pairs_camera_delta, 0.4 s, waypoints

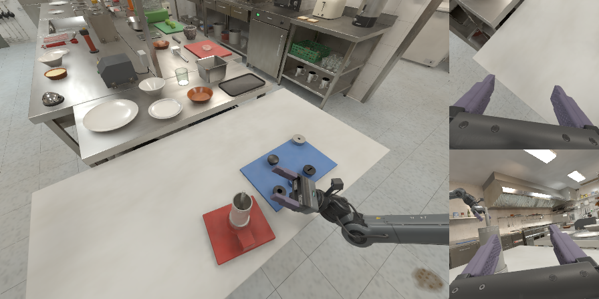R 152 97 494, -89 -41 -17, 22 -74 63, 82. L -513 160 254, 10 14 98, 89 44 -15, 94. Base. Camera 615, 0 -65 -76

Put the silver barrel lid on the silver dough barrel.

R: position x=+65 y=-52 z=+84 rotation rx=-8.9 ry=+29.3 rz=+4.6 | L: position x=+0 y=+0 z=+0 rotation rx=+0.0 ry=+0.0 rz=+0.0
